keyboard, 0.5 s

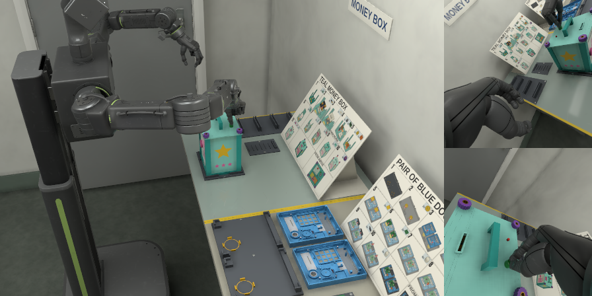R 18 896 1435, 1 100 -1, 30 0 95, 0, tips 11 33 104, 16 41 105, 6 37 54, -9 36 47, -18 35 43. L -139 827 1765, 1 100 0, -96 1 29, 30, tips 13 -18 104, 20 -60 105, 5 -60 105, -8 -34 56, -18 -33 50. Base. Camera 1092, -1 58 82, 100 2 0

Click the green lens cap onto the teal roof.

R> d1 r19 middle 0 1 -1 L> d1 f1
